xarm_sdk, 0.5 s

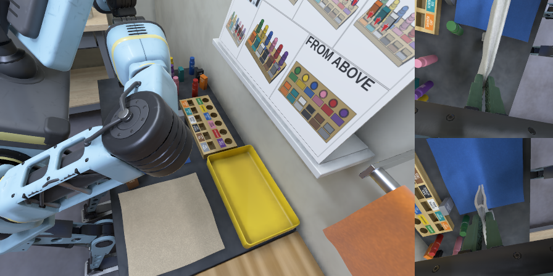R 387 32 999, 0 14 -99, -100 0 0, 8. L 388 232 997, -1 -14 -99, -100 -1 1, 7. Base. Camera 356 -511 1440, 29 58 -77, 93 -35 9
right.set_servo_cartesian([386.9, 31.9, 998.5, -179.9, 8.3, -90.0])
right.set_gripper_position(63)
left.set_servo_cartesian([388.5, 231.8, 996.9, 179.1, -7.9, -89.5])
left.set_gripper_position(52)
base.move(0.0, 0.0, 0.0)

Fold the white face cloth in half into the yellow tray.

right.set_servo_cartesian([386.9, 32.1, 998.6, -179.9, 8.2, -90.0])
right.set_gripper_position(61)
left.set_servo_cartesian([388.4, 232.5, 996.8, 179.2, -7.9, -89.5])
left.set_gripper_position(32)
base.move(5.6, -70.1, -0.1)
